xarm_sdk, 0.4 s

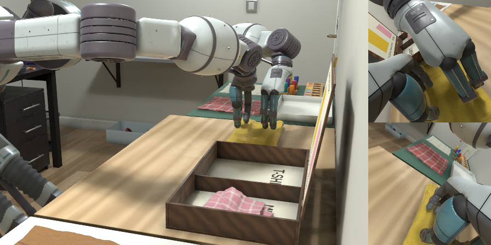R 757 162 65, -1 0 -100, 0 100 0, 48, tips 21 24 153, 30 92 155, 6 92 155. L 849 175 66, 0 0 -100, 0 100 0, 48, tips 21 -24 153, 30 -92 155, 6 -92 155. Base. Camera 998 -1203 438, -29 92 -27, 95 30 0
right.set_servo_cartesian([756.6, 162.2, 64.6, -179.8, -0.5, -179.7])
right.set_gripper_position(341)
right.move_thumb(21.2, 24.0, 153.0)
right.move_index(30.1, 92.3, 154.5)
right.move_middle(5.6, 92.0, 154.9)
left.set_servo_cartesian([848.7, 174.6, 66.1, 179.8, 0.2, -179.9])
left.set_gripper_position(344)
left.move_thumb(21.4, -23.7, 152.9)
left.move_index(30.1, -92.2, 154.7)
left.move_middle(5.6, -92.2, 154.7)
base.move(0.0, 0.0, 0.0)

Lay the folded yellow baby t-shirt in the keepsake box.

right.set_servo_cartesian([756.4, 164.8, 48.4, -179.9, -0.3, -179.9])
right.set_gripper_position(342)
right.move_thumb(21.3, 23.8, 153.0)
right.move_middle(5.6, 91.8, 154.8)
left.set_servo_cartesian([848.5, 170.7, 49.5, 179.8, 0.3, -179.7])
left.set_gripper_position(345)
left.move_thumb(21.5, -23.5, 152.9)
left.move_index(30.1, -92.3, 154.6)
left.move_middle(5.6, -92.3, 154.7)
